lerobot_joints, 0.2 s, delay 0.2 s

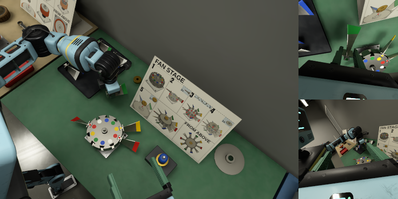R joints 66 45 -4 115 -53 72 -10, 418 -196 1266, 6 100 -7, 95 -8 -31, 110. L joints 103 35 -76 97 -96 101 55, 510 173 989, -1 0 -100, -9 -100 0, 31. Torso joints 446. Base. Camera 369 -263 1828, 29 35 -89, 86 -50 9
{"right_j1.pos": 66.4, "right_j2.pos": 45.5, "right_j3.pos": -3.6, "right_j4.pos": 114.6, "right_j5.pos": -53.4, "right_j6.pos": 72.0, "right_j7.pos": -9.9, "right_grip.pos": 100, "left_j1.pos": 103.2, "left_j2.pos": 35.5, "left_j3.pos": -75.5, "left_j4.pos": 97.4, "left_j5.pos": -95.5, "left_j6.pos": 100.6, "left_j7.pos": 55.2, "left_grip.pos": 29, "t1.pos": 446.1, "forward.pos": 0.0, "left.pos": 0.0, "turn_left.pos": 0.0}

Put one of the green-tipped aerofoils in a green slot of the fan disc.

{"right_j1.pos": 66.4, "right_j2.pos": 45.5, "right_j3.pos": -3.6, "right_j4.pos": 114.6, "right_j5.pos": -53.4, "right_j6.pos": 72.0, "right_j7.pos": -9.8, "right_grip.pos": 100, "left_j1.pos": 102.5, "left_j2.pos": 23.4, "left_j3.pos": -76.2, "left_j4.pos": 94.6, "left_j5.pos": -97.4, "left_j6.pos": 100.9, "left_j7.pos": 85.8, "left_grip.pos": 0, "t1.pos": 446.1, "forward.pos": -0.1, "left.pos": -0.1, "turn_left.pos": 0.0}
